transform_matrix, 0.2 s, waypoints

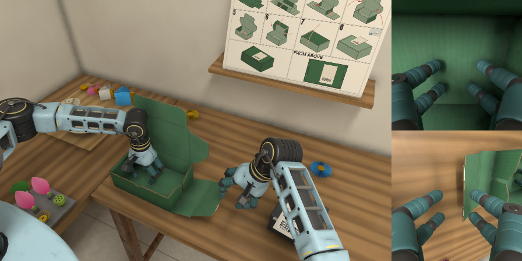R 480 -217 870, 1 42 -91, 2 91 42, 35, tips 18 -26 131, 19 25 131, -19 25 131, -19 -26 131. L 496 90 776, 0 1 -100, 1 100 1, 43, tips 19 32 130, 19 -27 129, -19 -23 129, -19 24 129. Base. Camera 24 -354 1509, 66 36 -66, 45 -89 -3
right matrix: -1.000 0.025 0.014 0.480 0.029 0.906 0.422 -0.217 -0.003 0.423 -0.906 0.870; gripper: 0.035; thumb: 0.018 -0.026 0.131; index: 0.019 0.025 0.131; middle: -0.019 0.025 0.131; ring: -0.019 -0.026 0.131
left matrix: -1.000 0.013 -0.001 0.496 0.013 1.000 0.005 0.090 0.001 0.005 -1.000 0.776; gripper: 0.043; thumb: 0.019 0.032 0.130; index: 0.019 -0.027 0.129; middle: -0.019 -0.023 0.129; ring: -0.019 0.024 0.129
base: 0.000 0.000 0.000

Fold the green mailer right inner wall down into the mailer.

right matrix: -1.000 0.027 0.012 0.480 0.029 0.936 0.352 -0.243 -0.002 0.352 -0.936 0.841; thumb: 0.019 -0.025 0.131; index: 0.019 0.026 0.131; middle: -0.019 0.026 0.131
left matrix: -1.000 0.014 0.000 0.495 0.014 1.000 0.001 0.091 0.000 0.001 -1.000 0.764; gripper: 0.053; thumb: 0.019 0.035 0.131; index: 0.019 -0.034 0.131; middle: -0.019 -0.034 0.131; ring: -0.019 0.034 0.131
